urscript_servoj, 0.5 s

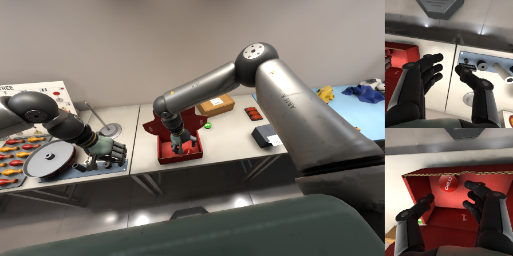R joints 101 1 -120 94 -71 8 90, 473 -28 70, 1 -20 -98, -3 98 -20, 68, tips 0 -39 145, 23 39 147, 0 46 147, -23 37 146. L joints 100 67 -102 127 -77 5 62, 413 274 150, 0 -16 -99, -3 99 -16, 24, tips 0 22 145, 23 -20 147, 0 -20 147, -23 -20 147. Torso joints 746. Base. Head -9 52. Camera 130 -9 666, 61 -9 -79, -15 -99 0
servoj([1.7618, 0.0095, -2.0951, 1.6432, -1.2392, 0.1475, 1.5662]) # right
rq_move(118) # right
set_thumb([0.000, -0.039, 0.145]) # right
set_index([0.023, 0.039, 0.147]) # right
set_middle([0.000, 0.046, 0.147]) # right
set_ring([-0.023, 0.037, 0.146]) # right
servoj([1.7431, 1.1705, -1.7843, 2.2181, -1.3436, 0.0939, 1.0823]) # left
rq_move(207) # left
set_thumb([0.000, 0.022, 0.145]) # left
set_index([0.023, -0.020, 0.147]) # left
set_middle([0.000, -0.020, 0.147]) # left
set_ring([-0.023, -0.020, 0.147]) # left
set_torso([0.746])
set_base([0.000, 0.000, 0.0000])
set_head([-0.1503, 0.9013])

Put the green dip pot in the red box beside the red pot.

servoj([1.9436, 0.1984, -2.1129, 1.8463, -1.2220, 0.2204, 1.5144]) # right
rq_move(102) # right
set_thumb([0.000, -0.046, 0.145]) # right
set_index([0.023, 0.045, 0.147]) # right
set_middle([0.000, 0.047, 0.147]) # right
set_ring([-0.023, 0.045, 0.147]) # right
servoj([1.7439, 1.1666, -1.7836, 2.2175, -1.3447, 0.0945, 1.0860]) # left
rq_move(206) # left
set_thumb([0.000, 0.021, 0.145]) # left
set_base([0.000, 0.000, 0.0001])
set_head([-0.1477, 0.9016])
